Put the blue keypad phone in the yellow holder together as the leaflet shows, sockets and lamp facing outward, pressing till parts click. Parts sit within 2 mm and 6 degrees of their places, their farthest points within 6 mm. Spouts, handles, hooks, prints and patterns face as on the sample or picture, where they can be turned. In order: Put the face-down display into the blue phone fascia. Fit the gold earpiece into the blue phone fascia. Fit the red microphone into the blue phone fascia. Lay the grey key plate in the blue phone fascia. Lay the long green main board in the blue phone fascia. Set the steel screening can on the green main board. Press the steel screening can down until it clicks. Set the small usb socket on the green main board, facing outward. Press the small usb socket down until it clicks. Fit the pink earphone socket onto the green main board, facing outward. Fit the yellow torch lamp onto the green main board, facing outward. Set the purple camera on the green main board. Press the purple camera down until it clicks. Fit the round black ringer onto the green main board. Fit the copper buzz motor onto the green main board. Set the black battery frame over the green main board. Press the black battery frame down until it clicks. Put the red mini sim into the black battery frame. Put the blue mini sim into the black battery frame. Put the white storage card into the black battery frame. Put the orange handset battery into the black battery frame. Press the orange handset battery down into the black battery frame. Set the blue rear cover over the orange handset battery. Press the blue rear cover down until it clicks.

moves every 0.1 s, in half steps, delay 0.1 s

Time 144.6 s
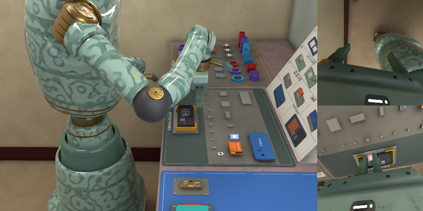C530 R523644494501600499494499400015e489606432 L466718617499600500496500400110e400633620

R465524521
R484522509
R495514504
hold
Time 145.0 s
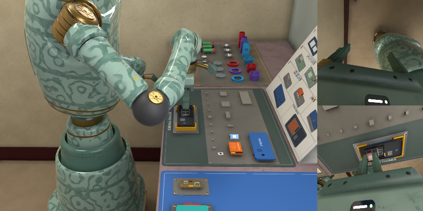C530 R515649499500600499494499400015e488610434 L465718617499600500496500400110e399633620

R500500500
hold
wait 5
R500502500
R498506501
